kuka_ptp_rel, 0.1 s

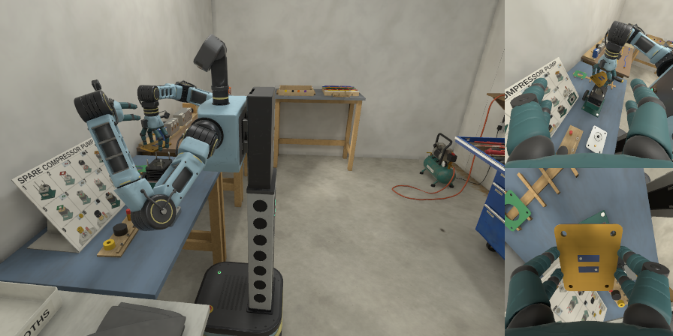R joints 100 30 -82 116 103 -99 -67, 362 -50 220, 1 -1 -100, -91 42 -1, 76, tips 18 -46 131, 19 46 131, -19 46 131, -19 -46 131. L joints 20 58 35 125 -53 90 -96, 345 241 420, 33 -87 -36, -90 -41 16, 112, tips 19 66 131, 19 -66 131, -19 -66 131, -19 66 131. Torso joints 657. Base. Camera -204 1111 667, 11 -90 -42, -99 -12 0

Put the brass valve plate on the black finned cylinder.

R: PTP_REL {A1 -0.40, A2 -2.23, A3 0.23, A4 -0.82, A5 -0.44, A6 -0.08, A7 -4.56}
R: GRIP(60.8)
L: PTP_REL {A1 0.03, A2 0.04, A3 -0.06, A4 0.03, A5 -0.01, A6 -0.06, A7 0.03}
